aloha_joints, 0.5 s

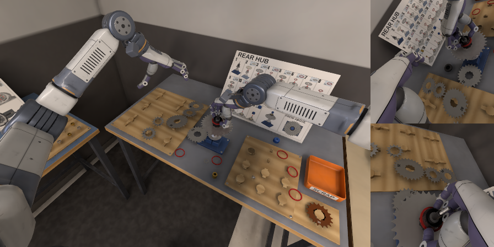R joints 85 25 -94 81 84 -48 24, 620 4 124, -15 11 -98, 79 62 -5, 22, tips 17 21 107, 17 71 108, 6 45 63, -10 43 56, -22 41 51. L joints 69 40 -42 82 83 -86 -24, 626 211 257, 0 0 -100, -54 84 0, 96, tips 16 37 107, 21 -129 107, 4 -130 108, -13 -130 105, -31 -125 83. Torso joints 708. Base. Head 13 45. Camera 129 18 596, 68 16 -71, 23 -97 0
[1.207, 0.690, -0.738, 1.434, 1.453, -1.506, -0.420, 1.00, 0.016, 0.037, 0.107, 0.021, -0.129, 0.107, 0.004, -0.130, 0.108, -0.013, -0.130, 0.105, -0.031, -0.125, 0.083, 1.489, 0.432, -1.639, 1.417, 1.460, -0.841, 0.415, 0.23, 0.017, 0.021, 0.107, 0.017, 0.071, 0.108, 0.006, 0.045, 0.063, -0.010, 0.043, 0.056, -0.022, 0.041, 0.051, 0.708, 0.000, 0.000, 0.000, 0.229, 0.792]

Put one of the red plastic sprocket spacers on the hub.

[1.207, 0.690, -0.738, 1.434, 1.453, -1.506, -0.420, 1.00, 0.016, 0.037, 0.106, 0.021, -0.129, 0.108, 0.005, -0.130, 0.108, -0.012, -0.130, 0.105, -0.031, -0.125, 0.083, 1.490, 0.432, -1.638, 1.417, 1.461, -0.844, 0.414, 0.30, 0.016, 0.016, 0.107, 0.015, 0.077, 0.108, 0.006, 0.044, 0.064, -0.010, 0.043, 0.056, -0.022, 0.041, 0.052, 0.708, 0.000, 0.000, 0.000, 0.229, 0.792]
